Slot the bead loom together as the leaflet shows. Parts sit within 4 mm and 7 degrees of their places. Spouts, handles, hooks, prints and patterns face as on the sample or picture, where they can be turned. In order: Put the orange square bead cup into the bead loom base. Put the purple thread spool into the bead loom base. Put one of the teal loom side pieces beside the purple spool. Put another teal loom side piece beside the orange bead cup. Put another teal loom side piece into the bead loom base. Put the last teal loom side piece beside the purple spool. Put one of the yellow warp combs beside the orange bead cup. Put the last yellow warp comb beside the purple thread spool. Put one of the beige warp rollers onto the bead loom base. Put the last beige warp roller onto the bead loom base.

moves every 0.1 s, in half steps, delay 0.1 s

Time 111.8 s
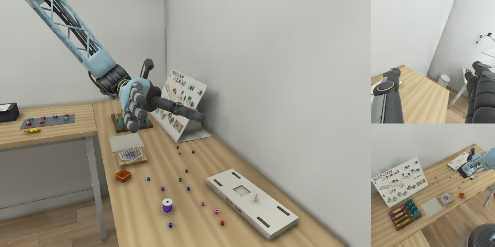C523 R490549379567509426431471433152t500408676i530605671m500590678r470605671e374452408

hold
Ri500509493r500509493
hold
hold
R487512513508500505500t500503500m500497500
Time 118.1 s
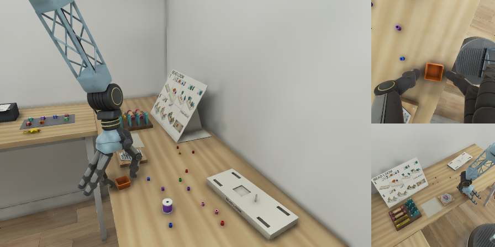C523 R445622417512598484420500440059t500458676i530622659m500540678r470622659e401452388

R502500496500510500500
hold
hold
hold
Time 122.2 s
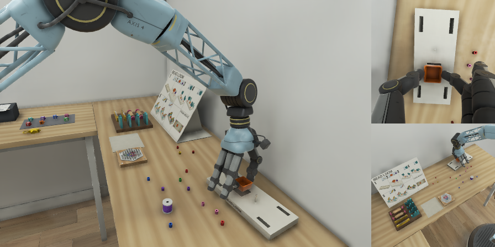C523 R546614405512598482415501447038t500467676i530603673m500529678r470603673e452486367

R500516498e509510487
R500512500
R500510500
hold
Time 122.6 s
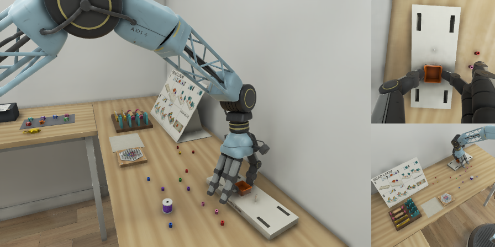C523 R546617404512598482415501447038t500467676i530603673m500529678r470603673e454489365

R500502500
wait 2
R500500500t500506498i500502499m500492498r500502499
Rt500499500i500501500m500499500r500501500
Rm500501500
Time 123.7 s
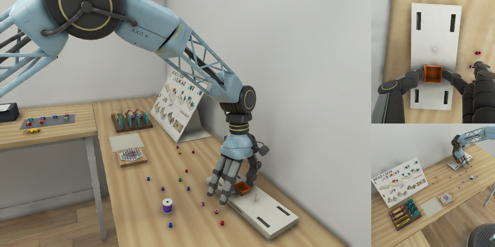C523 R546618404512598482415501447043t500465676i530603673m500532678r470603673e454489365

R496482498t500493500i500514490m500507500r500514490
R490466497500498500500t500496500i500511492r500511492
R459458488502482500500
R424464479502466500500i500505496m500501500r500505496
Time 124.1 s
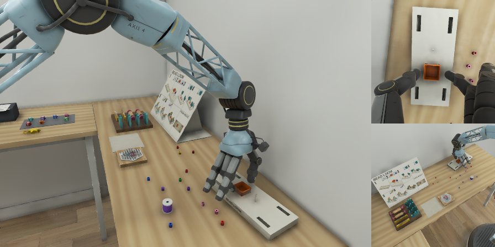C523 R544614404513598482416501446057t500458676i530616664m500539678r470616664e453487364

R393472467500458500500i500505495r500505495
R379482466498456500500i500505495r500505495
R375492467498454500500i500505496r500505496
R374492463498454500500i500503497r500506495e417428465
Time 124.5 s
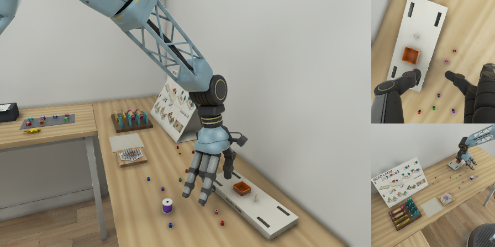C523 R523609398518597487435502424058t500458676i530618662m500540678r470618662e440471355

R374492463498454500500i500503497r500503497e413432471
R376494465498456498500i500505496r500504496
R385502468496456498500i500505496
R401514470496460498500
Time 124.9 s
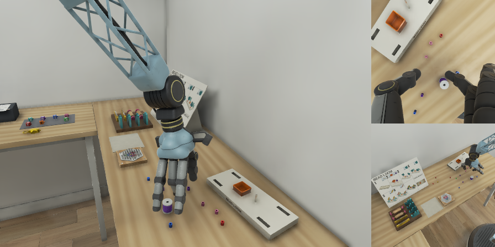C523 R495608390525597493467501406058t500458676i530620661m500540678r470624658e418454349

R436526481498474500500i500504496
R469532491498490502500
R494522497i500503497
R498510500i500503497
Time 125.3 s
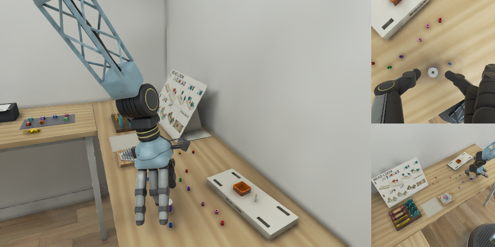C523 R487613388525597494478500402058t500458676i530621660m500540678r470625657e416452349

hold
hold
Ri500503497
R500506500t500503500i500504496m500497500
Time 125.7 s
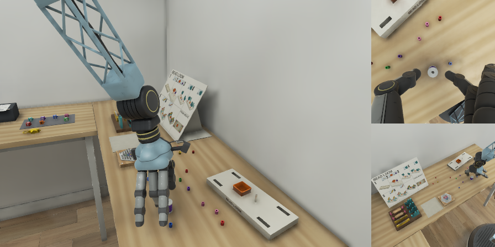C523 R486613388525597494478500403058t500458676i530620661m500540678r470625657e416452349

R500516500t500505500m500495500
R498528500500498500500
R498534498t500505500m500495500
R498532498i500504496m500496499r500499501
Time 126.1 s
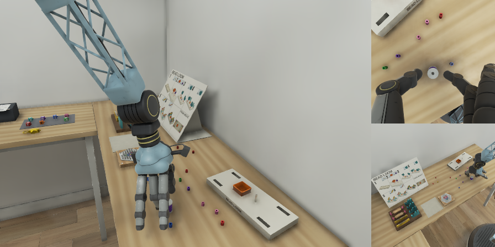C523 R486618387525597494479500402049t500463676i530620661m500535678r470625657e419454351

R500528500t500501500i500505496m500499500r500500501
R500520500t500502500m500498500
Rt500505499i500503498m500493499r500496504
Rt500501500i500504496m500500501r500499500
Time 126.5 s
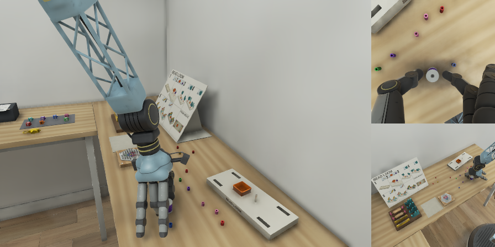C523 R486622387525597494479500402042t500465676i530622659m500531678r470624658e422456353

Ri500502498r500501499
Ri500502498
Rt500501500m500498500
R498502502t500505500m500494499
R498504502
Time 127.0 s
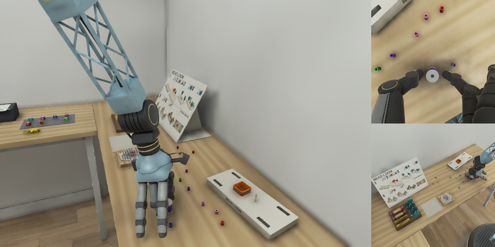C523 R486622387525597494479500402043t500466676i530624657m500532679r470625657e422456353

R500504500t500505500m500495500
Rt500505500m500495500
Rt500505500
Rt500505500m500495500
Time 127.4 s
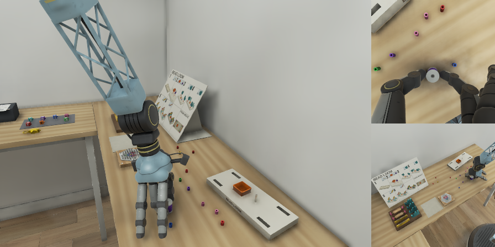C523 R486623387525597494479500402029t500472676i530624657m500524678r470625657e422457353

Rt500501500m500499500
R500498500t500504498i500498502m500492497r500498502
R500486500t500508497i500493506m500485495r500494505
R506474501500502500500t500512496i500493506m500481493r500493506
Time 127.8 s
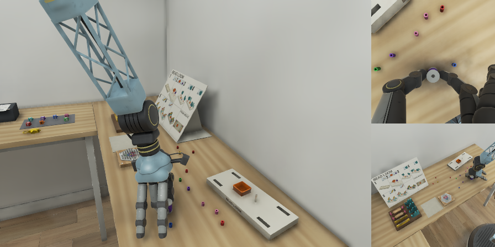C523 R486622388525597494479500402025t500474675i530622659m500522678r470623659e422456353

R530460501i500492506r500492506
R558458503500504500500t500512496i500492506r500492506
R591460504500504500500i500492506r500492506
R609466507500504500500t500512496i500492505r500492505
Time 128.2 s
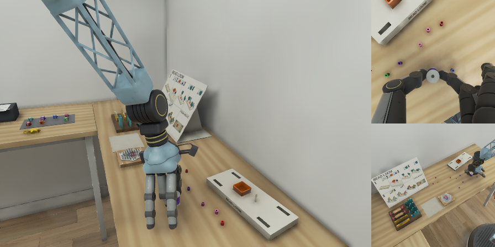C523 R494615388525597494477500403024t500475675i530613666m500522677r470614666e421455349

R619472506502504498500i500492505r500492505
R621474506502504498500i500492505r500492505
R621474506500504498500i500492505r500492505
R621474508500504498500
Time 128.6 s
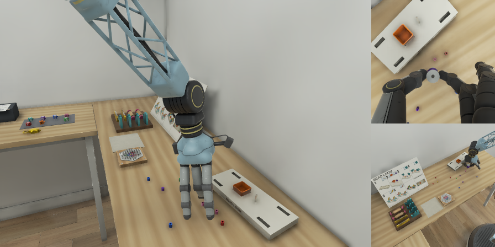C523 R521608389524597493473500404024t500475675i530603673m500522677r470603673e433465343

R619474508500504498500
R617474506502506498500
R611484506e551552512
R597498506500504496500e548550516
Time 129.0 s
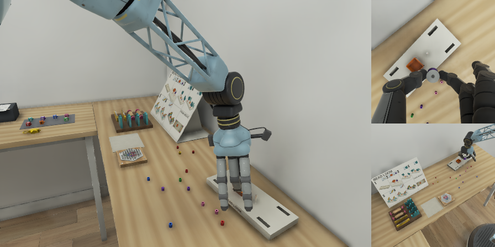C523 R545604391524597493470500405024t500475675i530599675m500522677r470600675e445476343

R563514505e535540515
R530524501500504496500e521526510
R508520499e509510507
hold
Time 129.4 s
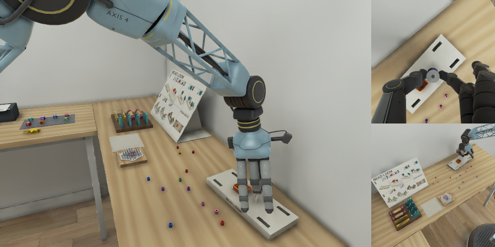C523 R553607391525597492468500405024t500475675i530599675m500522677r470600675e450482345

hold
hold
hold
R500508502498498498500
R500516502
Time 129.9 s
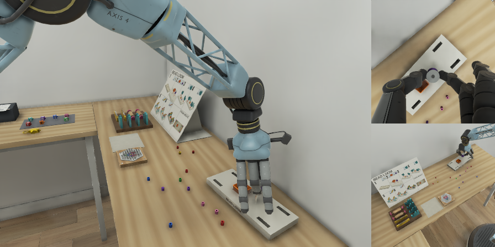C523 R553607391526596492468500405024t500475675i530599675m500522677r470600675e450482345

R498520502
R500516498498500500500
R500516498
R500520502
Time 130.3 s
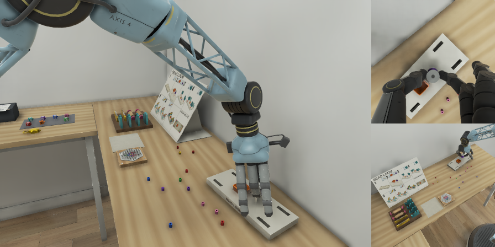C523 R553610391526596491469499405024t500475675i530599675m500522677r470600675e451483346

R498522500
R498522500
R500520500
R500520500
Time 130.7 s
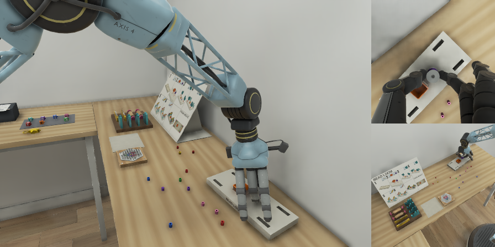C523 R553615391526596491469499405024t500475675i530599675m500522677r470600675e453485347

R500512500
hold
hold
hold
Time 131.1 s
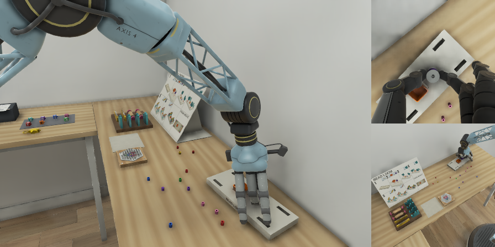C523 R553617392526596491469499405025t500474675i530599675m500522678r470600675e453486347

Rt500509497m500486495
Rt500503499m500495499
R500500500t500499500m500501500
hold
Rt500499500
Rt500499500m500501500
Rt500497500m500503500
R500498500t500492500i500508495m500508500r500508495
R500480500t500490500i500514491m500511500r500514491
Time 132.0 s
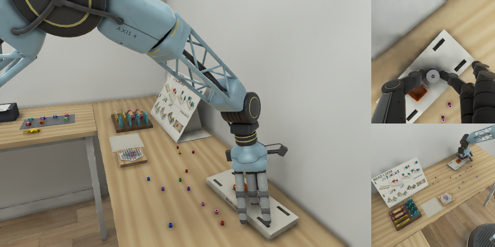C523 R553617392526596491469499405031t500471675i530600675m500526678r470600675e453486347

R496460504t500488500i500515490m500512500r500515490
R480446528500494504500t500488500i500515489m500511500r500515489
R461448556499488506500t500488500i500512491m500511500r500512491
R441462585497486508500t500488500i500509493m500511500r500508493e479474536
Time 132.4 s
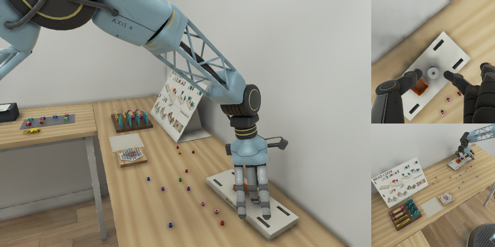C523 R552611393526596491470499405054t500460676i530615664m500538678r470616664e451483346

R429478605497488508500t500489500m500511500r500504496
R424488613499488508500
R421492611499486508500r500503497
R421492611499486510500r500503497
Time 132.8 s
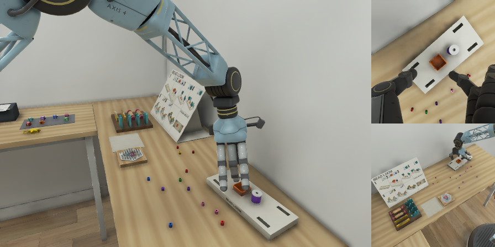C523 R537605415521597492480496402080t500447676i530624657m500551678r470619662e447478357

R422492613499486510500r500503497
R424494613499486510500r500503497e493500555
R423492611499486508500r500503497
R422490613499486508500r500503497
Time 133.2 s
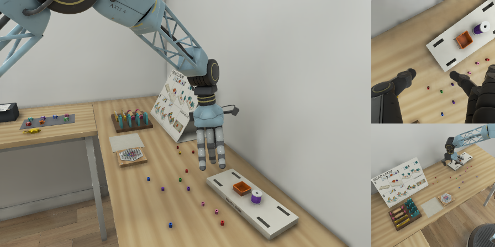C523 R523604435516598492489494401082t500446676i530624657m500552678r470618663e445478365

R421492611501486510500
R423490611501486510500r500505496
R423492611501486508500r500506495
R423492611501486508500
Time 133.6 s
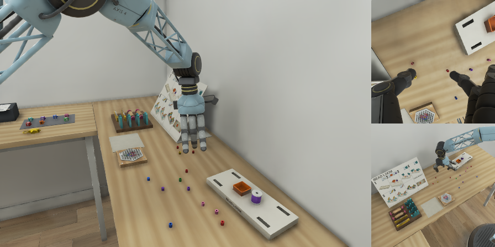C523 R507602458512599493499493400082t500446676i530624657m500552678r470616665e444479376

R425494607501486508500r500505496e493518561
R427492605501486508500r500505496e491520563
R427492605501486508500r500505496e492524565
R425492607501486508500r500504496e492528565
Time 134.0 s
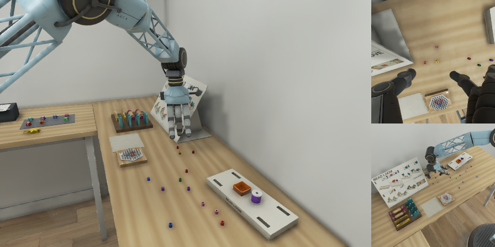C523 R491600480507600493509493401082t500446676i530624657m500552678r470621661e443483388

R425492609503486508500e490530569
R422492613503486508500r500503497
R422492613503486508500r500503497
R421492611503486508500
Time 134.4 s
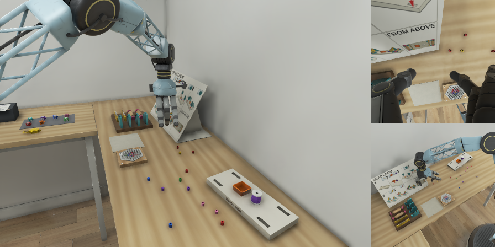C523 R474598505502600494521494402082t500446676i530624657m500552678r470621660e440491407

R423492611503486508500
R423492611503486508500
R423496609503486508500r500503497
R425502605503486508500e461552584
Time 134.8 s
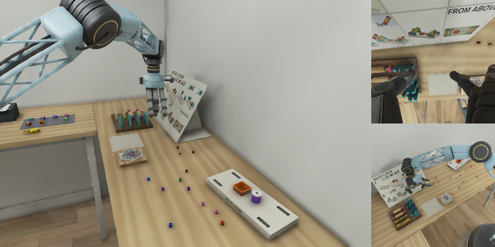C523 R460597525497600495529496404082t500446676i530624657m500552678r470620661e436499419

R432510594503488506500
R456524566504490504500r500503497
R479532534504492504500
R497522508r500503497
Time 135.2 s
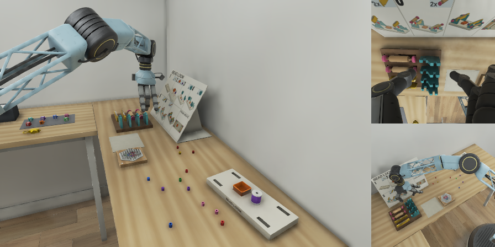C523 R446599544493600495538498407082t500446676i530624657m500552678r470619662e429510435

Rr500507494
Rr500507494
Rr500505496
Rr500503497
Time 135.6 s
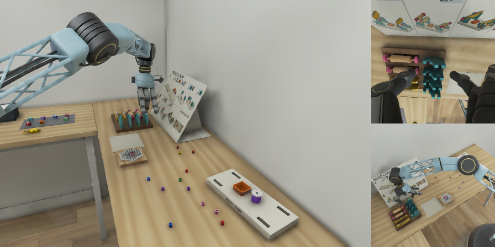C523 R445602545492600497539500408082t500446676i530624657m500552678r470622659e429512435

hold
R502502500
R506512501
R510522501
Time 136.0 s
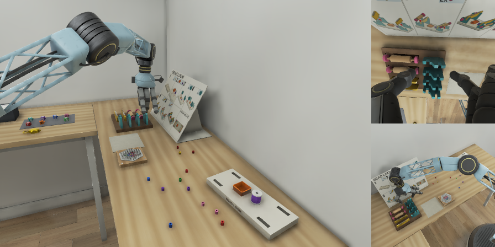C523 R446602545492600497539500408082t500446676i530624657m500552678r470625657e430512435

R510530501
R508532501
R502534500
R500536500
